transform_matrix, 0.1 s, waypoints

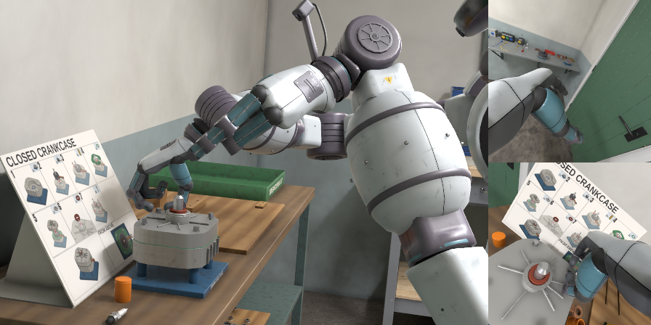R 788 25 981, 0 -1 -100, 98 19 0, 8, tips 24 37 133, 27 78 135, 9 54 89. L 532 590 1231, 79 4 -61, 9 -100 4, 68, tips 21 2 153, 21 -118 155, 9 -54 93. Base. Camera 271 1553 1380, 21 -96 -17, -97 -23 7
right matrix: -0.191 0.981 0.002 0.788 0.981 0.192 -0.006 0.025 -0.007 0.001 -1.000 0.981; gripper: 0.008; thumb: 0.024 0.037 0.133; index: 0.027 0.078 0.135; middle: 0.009 0.054 0.089
left matrix: 0.603 0.085 0.793 0.532 0.082 -0.996 0.045 0.590 0.794 0.038 -0.607 1.231; gripper: 0.068; thumb: 0.021 0.002 0.153; index: 0.021 -0.118 0.155; middle: 0.009 -0.054 0.093
base: 0.000 0.000 0.000

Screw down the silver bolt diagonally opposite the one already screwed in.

right matrix: -0.578 0.816 0.003 0.790 0.816 0.578 0.004 0.026 0.001 0.005 -1.000 0.981; gripper: 0.009; thumb: 0.024 0.038 0.133; index: 0.027 0.079 0.135; middle: 0.009 0.054 0.092
left matrix: 0.602 0.085 0.794 0.532 0.083 -0.996 0.043 0.589 0.794 0.040 -0.607 1.231; gripper: 0.067; index: 0.021 -0.117 0.155
